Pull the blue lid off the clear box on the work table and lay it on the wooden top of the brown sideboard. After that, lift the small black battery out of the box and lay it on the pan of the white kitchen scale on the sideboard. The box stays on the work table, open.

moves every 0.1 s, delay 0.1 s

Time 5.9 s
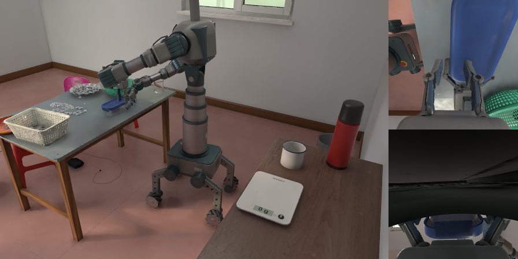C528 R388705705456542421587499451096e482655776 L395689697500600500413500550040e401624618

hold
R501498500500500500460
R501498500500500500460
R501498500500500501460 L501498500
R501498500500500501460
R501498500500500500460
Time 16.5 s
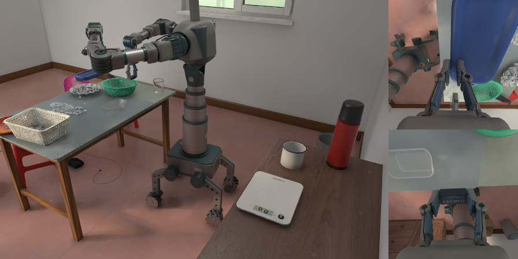C528 R410657725498600500551501586049e453593788 L378630662500600500414500551011e404595588

R537463540 L523498538e487491527
R538462540 L522497538e488491528
R537462538 L522498537e489496530
R536465537 L522499536
R530471531 L518498531
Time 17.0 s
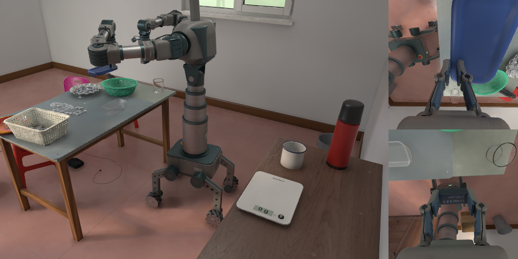C528 R429637746498600500551501586049e475582808 L390630682500600500414500551011e397592603

R521479522 L513498521
R512488511 L507498511
R505494503
R501497499500500499500
hold
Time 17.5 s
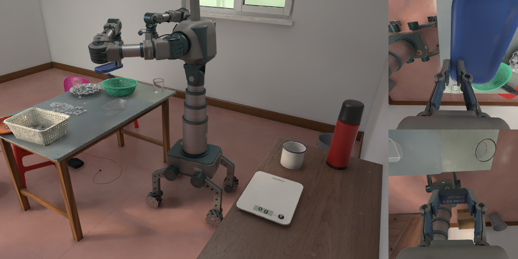C528 R437629754500600500551500586049e488579815 L395629691500600500414500551011e394592613

R500499499 L501499499
hold
hold
R500499499 L501499498
hold
hold
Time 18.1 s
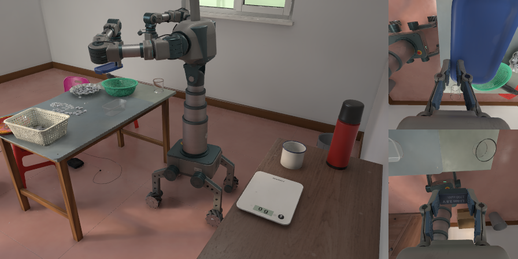C528 R437630754500600500551500586049e488579815 L395630690500600500414500551011e394592613

hold
B500500501
B501501506
B501502512
B501502518
B502503524
